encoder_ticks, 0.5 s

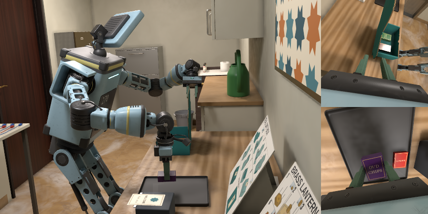R joints 81 65 -68 81 79 -83 6, 496 -497 73, 0 -1 -100, 14 -99 1, 53. L joints 74 41 -30 89 94 -98 -48, 534 233 241, 1 -64 -76, -100 -8 5, 36. Torso joints 457. Base. Camera 725 -1728 612, -19 96 -21, 98 18 -6
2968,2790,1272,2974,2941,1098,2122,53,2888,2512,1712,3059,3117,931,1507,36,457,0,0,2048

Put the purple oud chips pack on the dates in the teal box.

2990,2728,1268,3189,2914,1021,2408,43,2888,2512,1712,3059,3117,931,1507,36,457,0,0,2048
